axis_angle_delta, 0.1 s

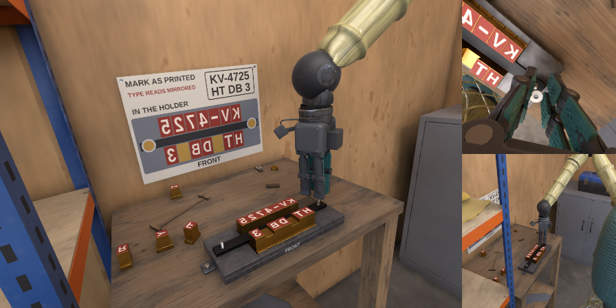R 554 -88 71, 0 0 -100, 42 -91 0, 18. Base. Camera 210 240 316, 88 -36 -32, -41 -91 -11

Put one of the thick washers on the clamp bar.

position: 0.1 0.3 -0.6; rotation: 0.05 0.00 -1.00 0.5; gripper: 1.1
base: 0.0 0.0 0.0
